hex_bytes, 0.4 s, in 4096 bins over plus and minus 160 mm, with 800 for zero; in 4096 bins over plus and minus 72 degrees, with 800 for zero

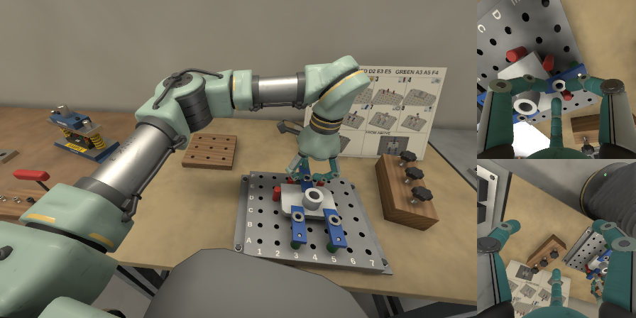R 494 220 131, 0 100 0, -99 0 14, 123, tips 0 -70 147, 60 34 147, -60 34 147. L 177 375 339, 0 100 1, 8 -1 100, 30, tips 0 23 133, 20 -12 132, -20 -12 132. Base. Head 15 43. Camera 470, 0 68 73, 100 0 0

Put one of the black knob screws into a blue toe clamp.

4AC83C8E78068085595808008698047477998038B9799803C5A7B469B800800800C9A800800800800800800800800800800800800800800
